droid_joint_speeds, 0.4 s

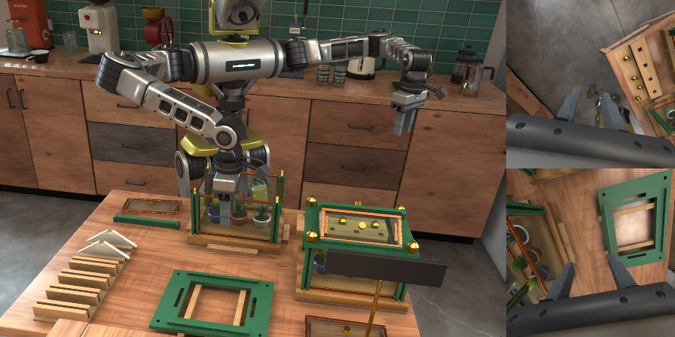R joints 104 41 -119 91 -79 71 -9, 486 -220 180, 0 1 -100, 81 -58 -1, 56. L joints 119 71 -115 99 -81 91 37, 419 391 281, 0 0 -100, 20 -98 0, 36. Torso joints 478. Base. Camera 1246 -579 735, -78 43 -46, 46 88 5

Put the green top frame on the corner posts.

[-0.42, -0.19, 0.02, -0.72, 0.01, -0.18, -0.48, 0.49, 0.00, 0.00, 0.00, 0.00, 0.00, 0.00, 0.00, 0.67, 0.000, 0.000, 0.000, 0.000]
